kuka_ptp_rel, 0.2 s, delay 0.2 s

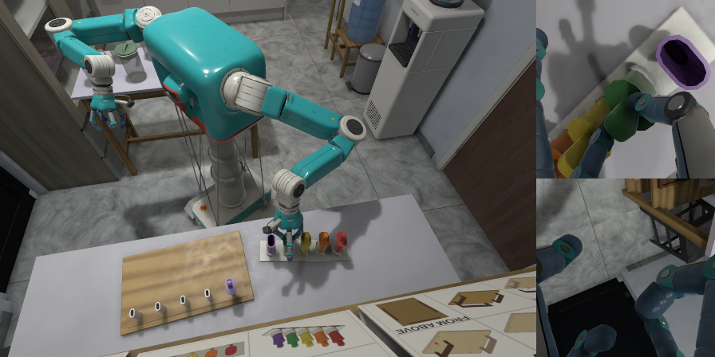R joints 77 51 -66 135 66 -85 97, 381 -109 993, 39 18 -90, 92 1 39, 57, tips 0 -50 123, 19 0 91, 0 20 123, -19 0 91. L joints -50 51 46 133 -122 89 -43, 150 597 900, 16 24 -96, 76 -65 -3, 9, tips 0 11 122, 76 0 122, 0 -12 123, -75 0 122. Torso joints 452. Base. Camera 434 824 1732, -38 -43 -82, -75 66 0

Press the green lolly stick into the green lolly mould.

R: PTP_REL {A1 0.01, A2 -0.04, A3 -0.02, A4 -0.07, A5 0.00, A6 0.00, A7 -0.02}
L: PTP_REL {A1 0.41, A2 2.26, A3 3.36, A4 0.55, A5 3.35, A6 2.83, A7 1.56}
L: GRIP(38.4)
L: SET_thumb({thumb_x 0.0, thumb_y 9.2, thumb_z 1.1})
L: SET_index({index_x 11.5, index_y 0.0, index_z -7.2})
L: SET_middle({middle_x 0.0, middle_y -9.0, middle_z 0.2})
L: SET_ring({ring_x -10.4, ring_y 0.0, ring_z -5.7})
